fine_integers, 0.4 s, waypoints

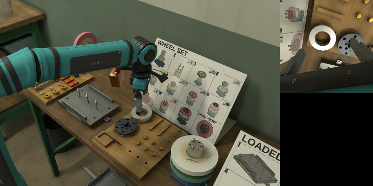R 544 -251 944, 1 0 -100, -97 -22 -1, 104. Base. Camera -211 -608 1644, 70 34 -62, 44 -90 0
54396,-25109,94360,-24504,19552,-188,10414,0,0,0

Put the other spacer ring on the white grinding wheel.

55767,-24198,87428,-26439,17067,-35,10414,14,17,0
